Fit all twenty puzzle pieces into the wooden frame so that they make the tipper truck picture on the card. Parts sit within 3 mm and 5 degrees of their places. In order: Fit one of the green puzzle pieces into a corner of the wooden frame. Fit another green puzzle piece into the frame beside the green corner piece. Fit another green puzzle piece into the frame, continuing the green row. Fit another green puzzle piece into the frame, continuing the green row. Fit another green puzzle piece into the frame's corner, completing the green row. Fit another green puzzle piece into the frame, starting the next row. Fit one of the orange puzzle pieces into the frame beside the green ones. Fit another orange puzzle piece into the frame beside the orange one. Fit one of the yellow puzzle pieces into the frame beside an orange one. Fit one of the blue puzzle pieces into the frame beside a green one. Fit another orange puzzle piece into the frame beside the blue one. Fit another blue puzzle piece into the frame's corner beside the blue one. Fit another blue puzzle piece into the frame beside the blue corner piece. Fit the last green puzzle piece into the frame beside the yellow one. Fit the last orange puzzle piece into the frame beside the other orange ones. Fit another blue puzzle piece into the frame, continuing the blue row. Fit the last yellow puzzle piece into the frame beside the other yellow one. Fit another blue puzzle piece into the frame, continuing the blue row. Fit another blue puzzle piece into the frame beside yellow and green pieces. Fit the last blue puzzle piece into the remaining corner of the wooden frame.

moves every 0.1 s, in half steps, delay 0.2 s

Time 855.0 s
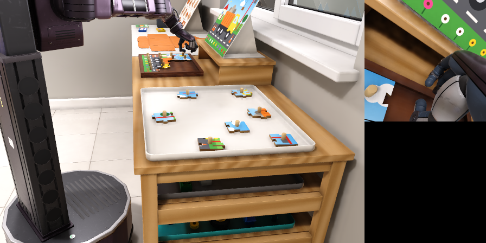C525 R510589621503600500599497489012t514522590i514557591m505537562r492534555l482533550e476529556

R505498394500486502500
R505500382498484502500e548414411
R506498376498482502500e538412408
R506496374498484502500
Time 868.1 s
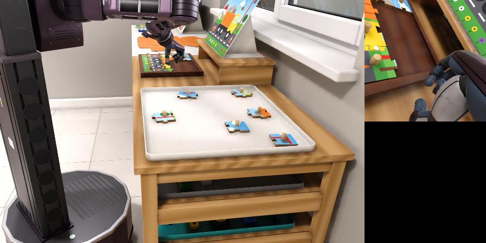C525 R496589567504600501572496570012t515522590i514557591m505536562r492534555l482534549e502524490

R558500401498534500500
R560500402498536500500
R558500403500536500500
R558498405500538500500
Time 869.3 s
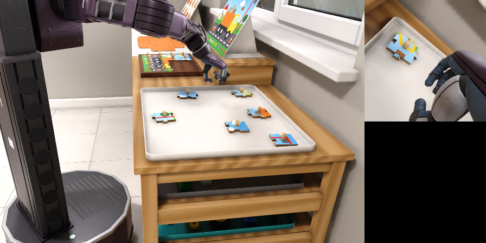C525 R534588508502600499600498496012t515522590i514557591m505536562r492534556l482533550e484526448

R575498423500564500500
R572498430500564500500
R566498444498562498500
R559502456498560498500
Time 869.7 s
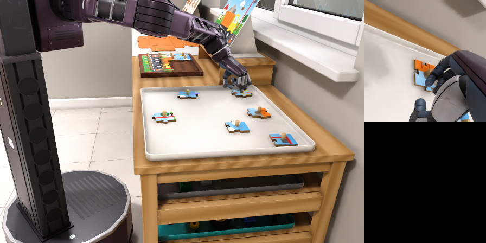C525 R549589490500600500590500457012t515522590i514557591m505536562r492534556l482533550e485526450

R548512473500552498500
R539522482500544500500e538494565
R524528494500528500500e527494552
R514524497498516498500e516500535
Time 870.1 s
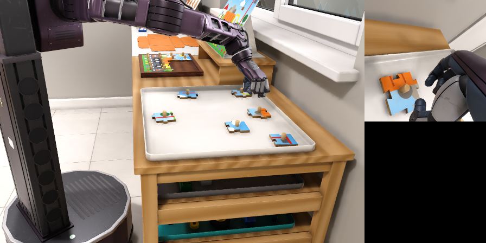C525 R561590480500600500565500424012t515522590i514557591m505536562r492534556l482533550e492527459

R504518500498508498500e507506518
R500506500
R498500502
hold
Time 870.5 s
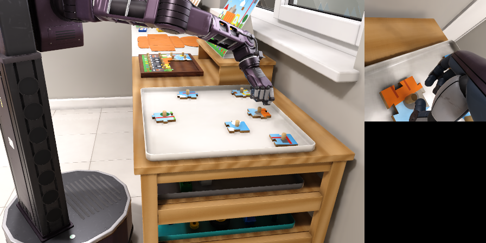C525 R565595479500600500553500415012t515522590i514557591m505536562r492534556l482533550e496527467

hold
R498510502
R498520502502500502500t500502500i500499500
R498528504t500503499i501497499m500500499r500500499l500500499
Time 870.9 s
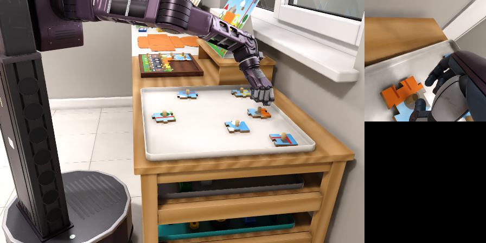C525 R565595479501600500553499415012t515522590i514557591m505536562r492534556l482533550e496527468

R498528502t500504500i501496500m499500500r501500500l501500500
R498520502t500504500i500495500m500500501r500500501
R498510500i500496501m500500501r500500501
R498502500i500495500
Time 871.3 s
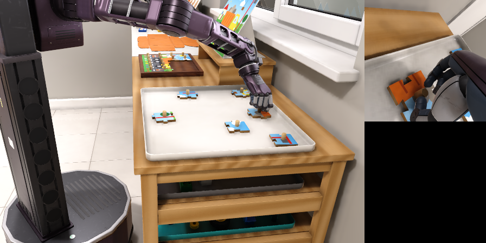C525 R565601479499600501553501415007t515525590i515554591m505536562r492534555l482533550e497529470

Rt500502500i501495500
Ri500499500
Rt500500499i500498499m500500499r500500499
Rt500502498i500497497m500500497r500500497l500500498
R498490500
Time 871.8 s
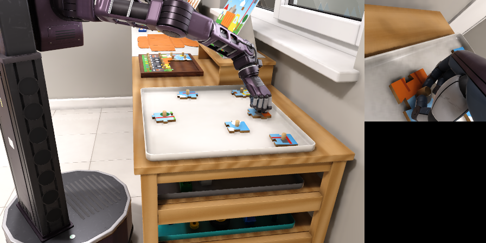C525 R565602479500600501553501415003t515527591i515549592m505536563r492534556l483533550e497529470

R498472500t501504499i501495499m500500497l500500498
R494452504500492498500i501496499m500500497r500500498l500500498
R484438505498480500500r500500498
R469442508498464500500t500504498m500500497r500500498l500500498
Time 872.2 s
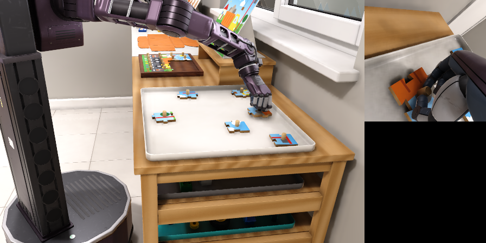C525 R565600479500600501553501415003t515527590i515548591m505536560r492534553l482533548e497529469

R455462515500448500500r500500498l500500498
R448482525502438500500
R446492531500434500500m500501498r500501498l500501498
R448498537500434502500
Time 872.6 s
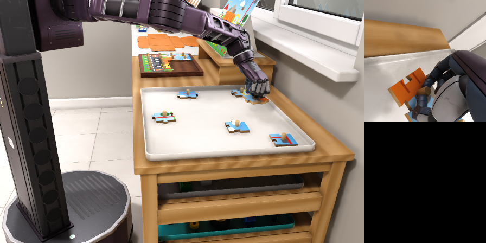C525 R560590481500600500571500430002t515528590i516548591m505536556r492533551l482533546e491525458

R447502545500434502500
R447502551500434502500
R446500559500434500500t501504499r499501499l500501500
R448500563502434500500
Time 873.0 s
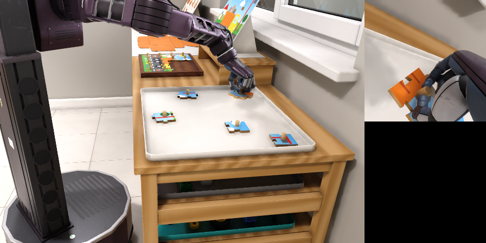C525 R549589488500600499595500468002t514528590i516548591m505537554r492534549l482534544e483526447

R447500571502434502500
R447500577500434502500
R447500585500434502500
R448502593502434502500
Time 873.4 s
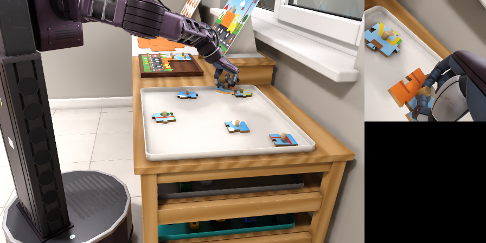C525 R539589500500600499599500514002t515528590i516548592m505537554r491535548l482535544e479526443

R450502599502434502500
R449500603500434500500
R451500605500436500500
R453500609500438502500t501503499
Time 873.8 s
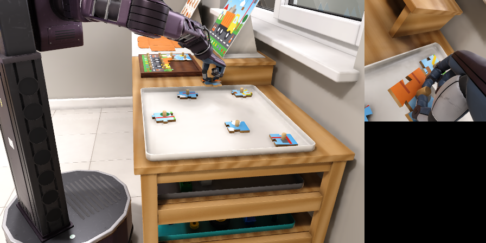C525 R528589518500600499582500557002t515528590i516548592m505537554r491535548l482535544e482526446

R455500607502442502500t501504499
R457500608502446502500
R457500608500448500500
R459500610500448500500t501503499i500497499
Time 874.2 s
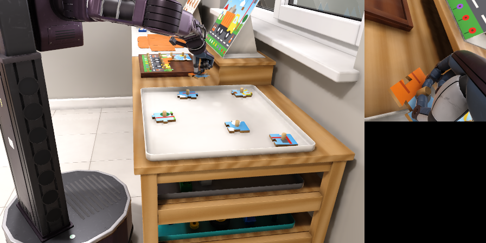C525 R519589539500600499550501586003t515528590i516548592m505537554r491535548l482535544e491526457

R461500610500450500500t501502499i500498499m500500501r500500501
R463500610502452500500m500500502l501499501
R463500610502452500500r500500502
R465500610500454500500i500497499e519470619
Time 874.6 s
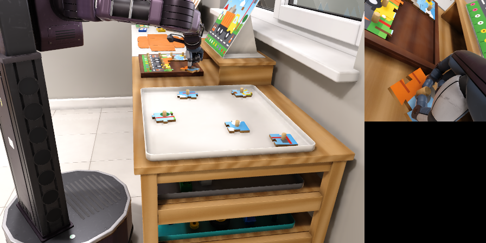C525 R511589561500600499516501599003t515528590i515548592m505537554r491535549l482535544e499528475

R465498610500456500500t500504499i500496499e510472625
R469496610500458498500i501496498r500500499
R467500608500458500500t501505498i501495497m500500499
R467500608502458500500t501505498r500500498l500501499
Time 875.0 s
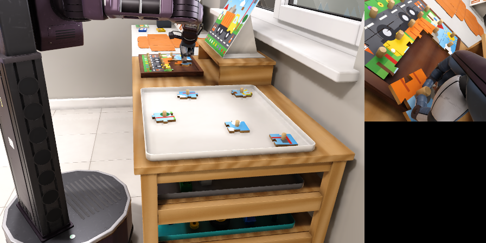C525 R504589584500600499484501599003t515528590i515548592m505537556r491535550l482534545e502525499

R467502604502460500500i501495498
R470506594502466498500m500500499
R477512581502472498500
R484518557500480498500
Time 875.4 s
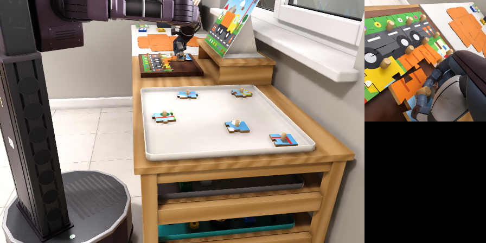C525 R498590605499600499456501590002t516528590i515548592m505537555r491535549l482535544e498531523

R490522535500488500500
R495518516
R498510506500498498500
hold
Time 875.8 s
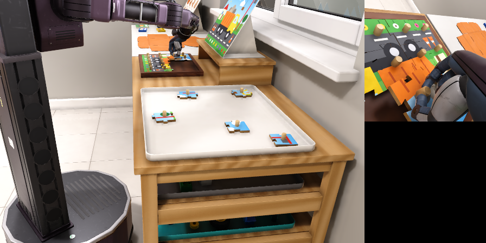C525 R494593618499600499443501582002t516528590i516548592m505537554r491535549l482535544e490537539

hold
hold
R500500500510508501500
R502502500516516501500e522500467
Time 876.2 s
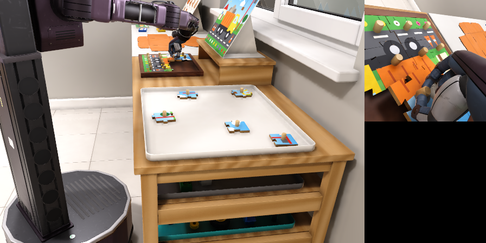C525 R494595619500600499442501581002t516528590i516548592m505537554r491535549l482535544e489538541

R502504498512512501500
R498504500
R496506502
R498506500
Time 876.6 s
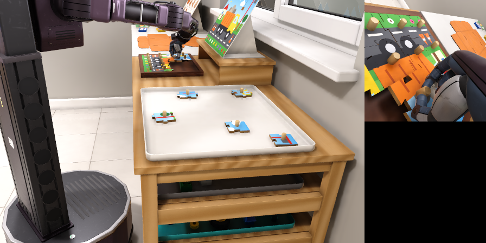C525 R495595619500600506448495585002t516528590i516548592m505537554r491535549l482535544e491538536

R498508498
R498510498
hold
hold
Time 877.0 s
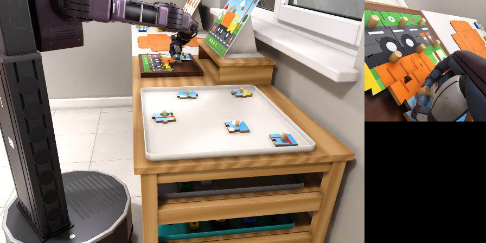C525 R495597619500600506448495585002t516528590i516548592m505537554r491535549l482535544e491539536

hold
R498502502502502500500
R498506502t500503499i500496498
Rt500501500i500499500
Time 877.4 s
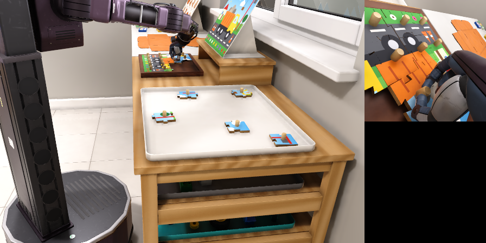C525 R495598619500600506448495585002t516528590i516548592m505537554r491535549l482535544e491539536

Rt500499500i500501500
Rt500497500i500503500
R498500500t500495500i500505499
Rt499493500i499509499m500499504r500500502l500499502
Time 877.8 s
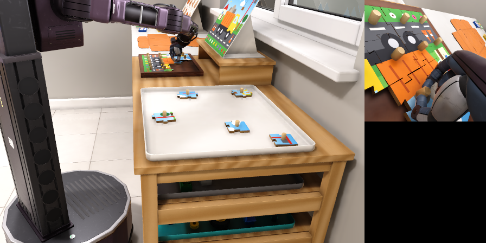C525 R495599619500600507448494585004t515527591i515549593m505537554r491535549l482535544e491540536

Rt499497500i499506500m500500505l500499503
Ri499503500m500500505r500499505
Rm500500504l500500503
Rm500500503r500499504l500500501
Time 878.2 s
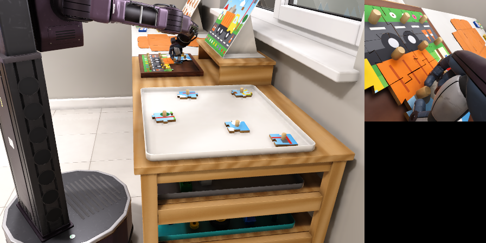C525 R495599619500600507448494585013t515521591i515557592m505537557r491535550l482534546e491540536

R496496500r500500502l500500501
R496480500498500498500m500500501l500500501
R500462496498502498500r500500501
R508452470498510500500
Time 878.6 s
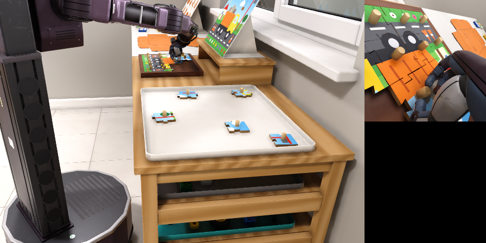C525 R495599619500600507448494585013t514522591i514557592m505537562r491534555l481534548e491540536

R516454439500518500500l501500501
R524468409500526500500
R529484394500532500500e539458386
R529496386498534502500l500499500
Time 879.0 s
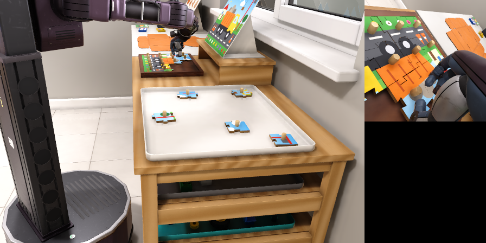C525 R496591614501600506454495589012t514522591i514557592m505537562r492534556l482534549e496534528

R529498386498534502500
R529500386498534502500l500499501
R531500386498536502500
R531500384498536502500e491482389
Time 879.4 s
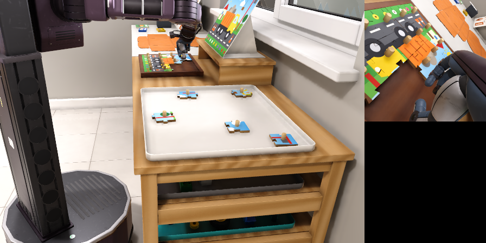C525 R503589591502600505475495597012t514522591i514557592m505537562r492534556l482533549e502527504

R529500386498534502500e479488390
R529498388498534500500e473494394
R531500386498534500500e464502396
R531498386498534502500
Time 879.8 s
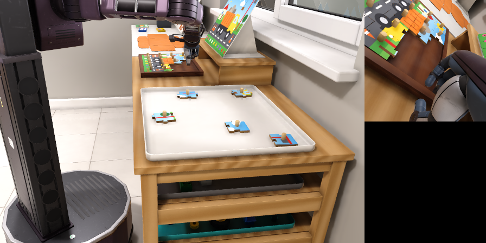C525 R510589568502600505500495600012t514522591i514557592m505537562r492534556l482532550e501523481

R531500386498536502500
R531500388498536502500
R531500388498534500500
R531500386498534500500
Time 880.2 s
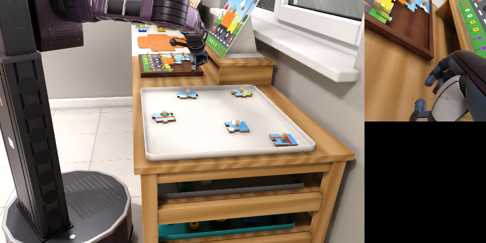C525 R517589544502600503525496597012t514522591i514557592m505537562r492534556l482533550e492524460

R531500386498534500500
R531500388498536502500
R533500388498536502500
R533500386500536502500e441512454
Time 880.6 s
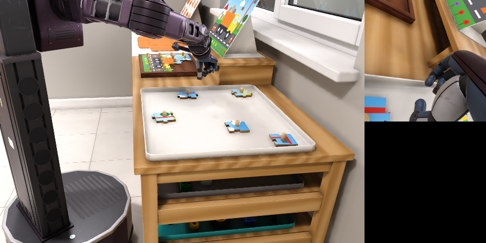C525 R523589521503600502547497588012t514522591i514557592m505537562r492534556l482533550e480526444

R533500386500534500500e444514460
R533500388498534500500e452514469
R533500388498536500500e457512475
R533500388500536502500
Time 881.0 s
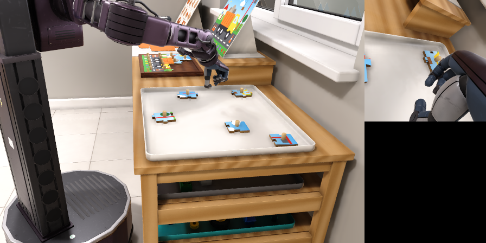C525 R530589498502600502568497574012t514522591i514557592m505537562r492534556l482533550e468529435

R531500388500534502500
R531502392498532500500
R528506398498532500500
R525514415498528500500
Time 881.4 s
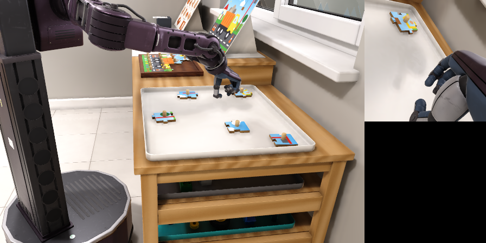C525 R537589475501600501583498555012t514522591i514557592m505537562r492534556l482533550e461530430

R520522431498522502500e502510502
R515526457498514500500
R507526476500508500500
R503518490
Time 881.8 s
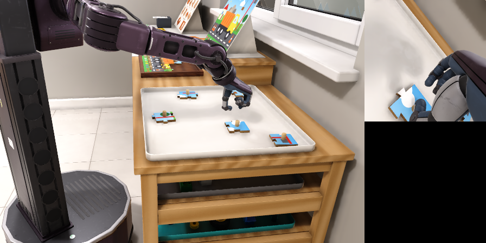C525 R542592456500600501593499538012t514522591i514557592m505537562r492534556l482533550e459531429

hold
hold
hold
hold
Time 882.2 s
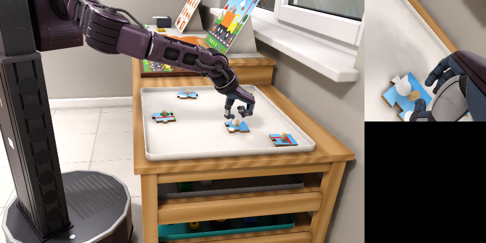C525 R543596453500600501594499535012t514522591i514557592m505537562r492534556l482533550e460532430

hold
R500498506
hold
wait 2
R502508504498500500500
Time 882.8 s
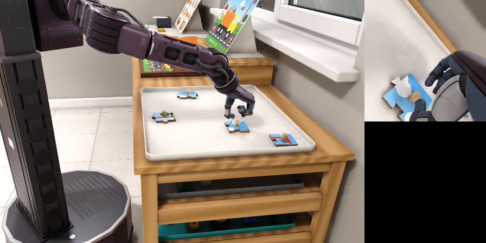C525 R544596453500600501594499535012t514522591i514557592m505537562r492534556l482533550e460532430

R504516504498500502500t500502500i500499500
R504524502t500503499i500497499r500500499l500500499
R500526500t500504500i500495500r500500499
R498522502t500504500i501495500r501500500
R498512502i500495500r500500501l501500500
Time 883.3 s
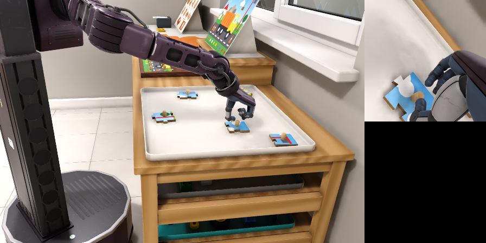C525 R544599453500600500594500535011t514523590i514556592m505537562r492534556l482533550e462532431

R500504502i501495500
Rt500502500i501495500
Rt500502500i500497500
Rt500500499i500498499r500500499
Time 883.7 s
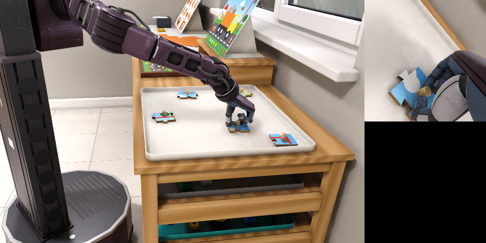C525 R544602453500600500594500535004t514527590i515550592m505537562r492534556l482533550e463532431

Rt501502498i501497497m500500497r500500497l500500498
hold
Rt501505498i501495498
Ri500496499m500500497r500500498l501500498
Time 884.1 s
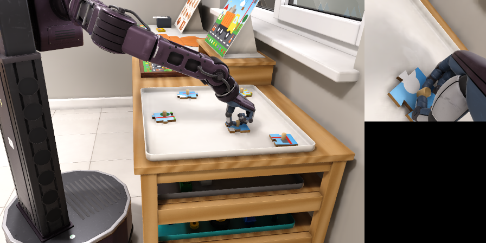C525 R544602453500600500594500535003t514527590i515548592m505537561r492534555l482533549e463532432

R498500502r500500498
Rt500504499m500500497r500500498l500500498
Rm500500497r500500498
hold
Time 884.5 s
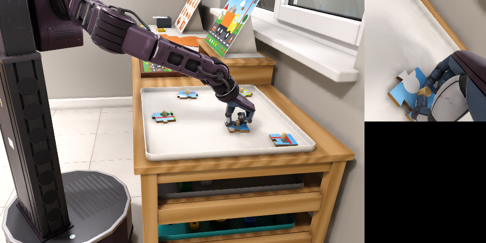C525 R544602453500600500594500535002t515527590i515548591m506537557r492533552l483533547e463532432

Rm500501498r500501498l500501499
R498488502
R498470502
R495452514
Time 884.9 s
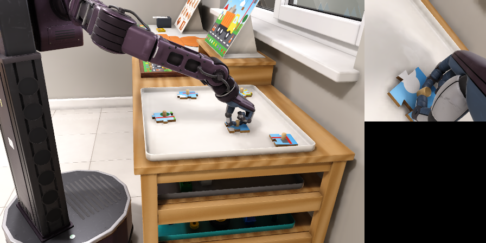C525 R544602453500600500594500535003t515527590i515548591m506537554r492534550l482533545e463532432

R488438533r500501499l500501499
R478444561e485490491
R466462588e492496496
R463482608e506498502
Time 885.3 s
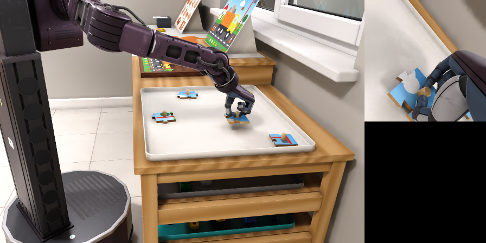C525 R543594456500600500594500535003t515527590i515548592m506538554r492535549l482534545e460530430

R461494616e517500509
R460500620
R463500618500498500500
R465500616
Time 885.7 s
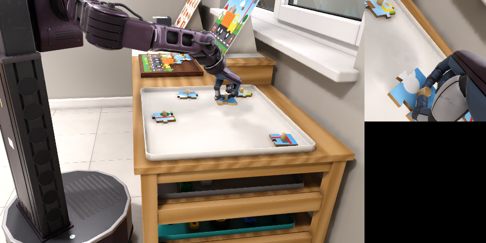C525 R536589475500600499594500535003t515527590i515548592m506538554r492535548l482535544e461530430

R467500616
R467500618
R469500618
R468500620502498500500
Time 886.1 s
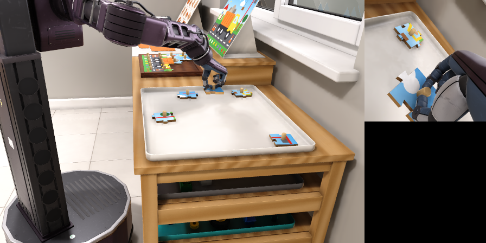C525 R529589498500600499593500535003t515527590i515548592m506538554r492535548l482535544e470528436

R470500620
R473500619e576484597
R475500619e570482605
R476498621500498500500e561482616
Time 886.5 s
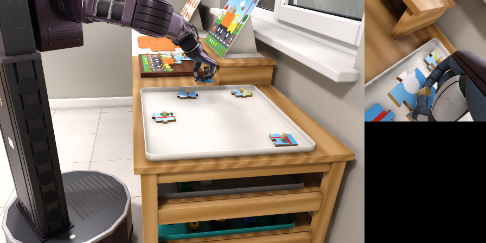C525 R523589522500600500593500536003t515527590i515548592m506538554r492535548l482535544e486526450

R477500619e551488619
R479498619e541494621
R478500621e528496622
R481500619e518500623
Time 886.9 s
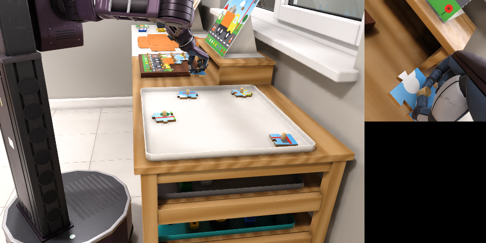C525 R518589546500600499593500537003t515527590i515548592m506538554r492535548l482535544e498522473

R483500619500498500500e509502619
R483496619e499498618
R483500619
R487498619
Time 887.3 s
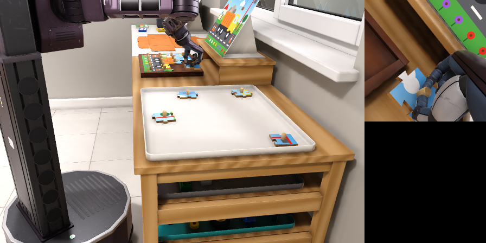C525 R514589570500600499593501537003t515527590i515548592m506538554r492535548l482535544e502522498

R488498622
R491500618502498498500
R491500612
R494502598e456516589
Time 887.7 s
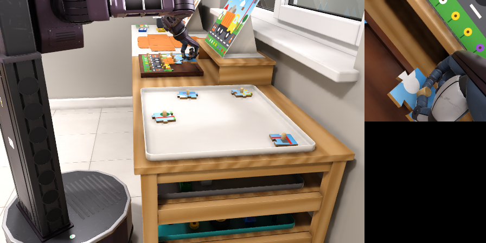C525 R512589595499600499593501537003t515527590i515548592m506538554r492535548l482535544e499523522

R495510584e455518577
R498518560e462522560
R498528536e474526534
R501522516e485516517
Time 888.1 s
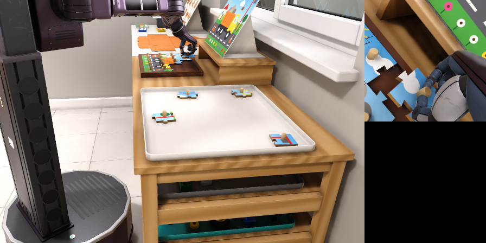C525 R510590615499600500592501538003t515527590i515548592m506538554r492535548l482535544e490527541

hold
hold
R498500498
hold
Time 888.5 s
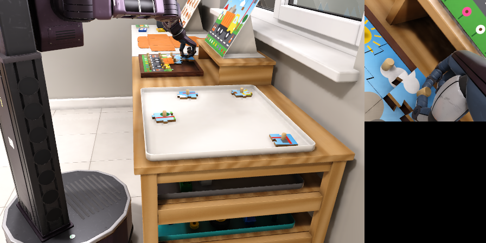C525 R510595621500600500592500538003t515527590i515548592m506538554r492535548l482535544e486530546

hold
hold
hold
R498498498
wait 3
